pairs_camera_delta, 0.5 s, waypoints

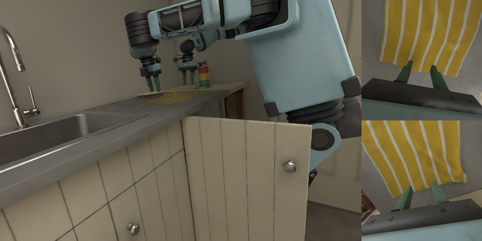R 47 -227 1138, 5 98 19, -72 -10 69, 48. L -131 -159 962, 20 91 35, 72 10 -68, 46. Base. Camera 1064, -12 -96 -26

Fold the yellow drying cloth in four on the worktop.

R: position x=-7 y=+51 z=+11 rotation rx=-0.4 ry=-2.5 rz=-0.8 | L: position x=+6 y=+53 z=+9 rotation rx=-0.3 ry=-2.2 rz=-0.6 | base forward=+0 left=+0 turn_left=+0.0
